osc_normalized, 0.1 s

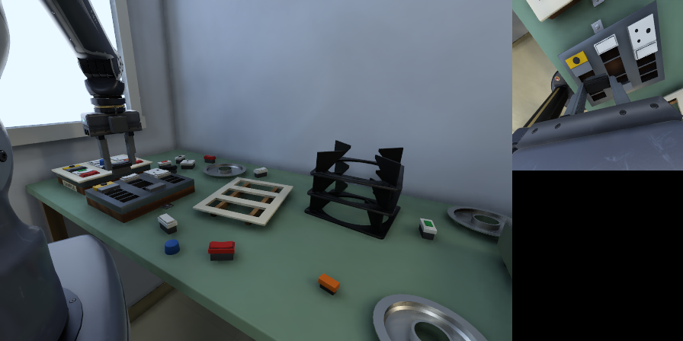R 223 419 912, 1 0 -100, 97 25 1, 44. Base. Camera 182 -241 1085, 53 79 -32, 83 -56 1

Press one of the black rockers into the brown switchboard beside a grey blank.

[-0.033, -0.014, -0.050, -0.002, 0.006, 0.066, 0.42, 0.000, 0.000, 0.000]
